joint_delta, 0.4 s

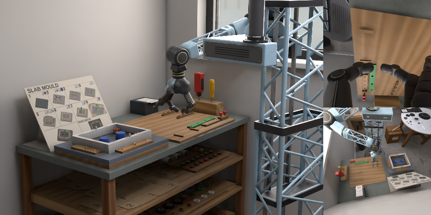R joints 52 96 64 127 -117 80 64, 537 19 969, 7 -13 -99, 96 28 4, 16, tips 0 -21 158, 30 125 157, 0 19 160, -30 125 157. Torso joints 825. Base. Camera -1215 1608 1543, 75 -63 -23, -64 -76 -1

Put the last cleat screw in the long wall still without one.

R599462480488512453409499t500500499i500500500m500500500r500500501 B500500500
